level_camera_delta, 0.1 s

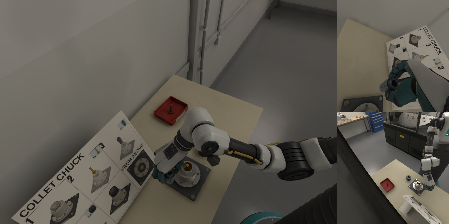R -16 645 277, -1 100 0, -88 0 -48, 29, tips 15 25 124, 24 69 125, 7 69 125, -10 41 58, -21 40 53. Base. Camera 815, -2 76 65, 100 3 0

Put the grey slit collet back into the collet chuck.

R535492535499501500486t501515496i499492498m500491497r500501499l500501499 B500500500
